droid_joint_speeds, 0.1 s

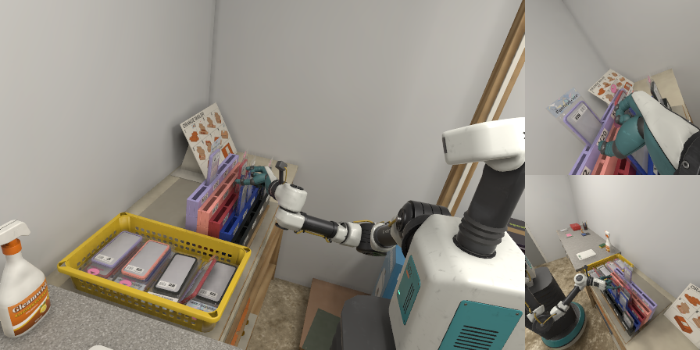R joints 2 46 114 -24 -66 143, 510 -501 1097, 96 -12 -27, -8 -99 13, 54, tips 16 10 125, 21 42 63, 3 115 124, -10 38 59, -21 38 54. Torso joints 341. Base. Camera 339 554 1650, 9 -89 -45, -98 -16 13

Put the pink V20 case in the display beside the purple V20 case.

[-0.11, 0.36, 0.21, 0.21, -0.22, 0.19, 0.44, 0.000, 0.000, 0.000, 0.000, 0.000, 0.000, 0.000, 0.000, 0.000, 0.000, 0.000, 0.000, 0.000, 0.000, 0.000, 0.000, 0.000, 0.000, 0.00]
